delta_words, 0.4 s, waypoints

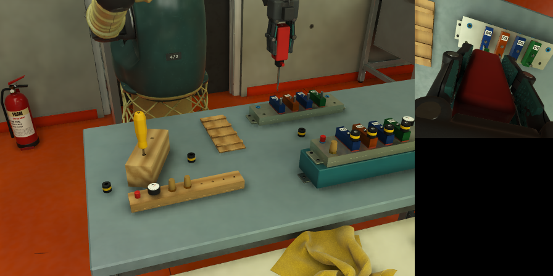R 217 427 1245, -1 100 1, 96 0 26, 42. Base. Camera 677, -1 52 85, 100 2 0

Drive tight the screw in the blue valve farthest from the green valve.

R right 5 down 5 away 3 tipaway 0 close 10 B500500501
